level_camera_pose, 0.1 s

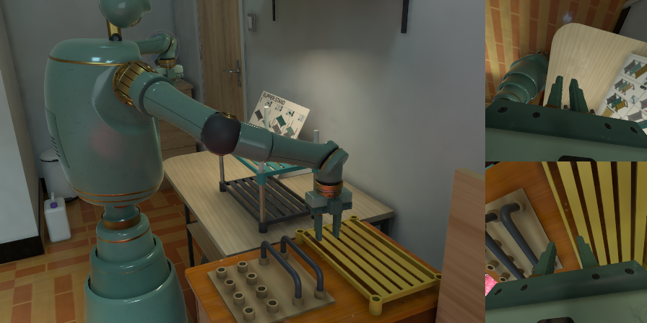R 193 609 1050, -1 100 -1, 96 2 28, 38. L -315 403 1875, 1 100 0, 92 -1 39, 14. Base. Camera 714, -2 35 94, 100 5 0
R548652513499600499596502528038 L421601719501600500592499539014 B500500500

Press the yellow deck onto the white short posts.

R551659509500600499593500537038
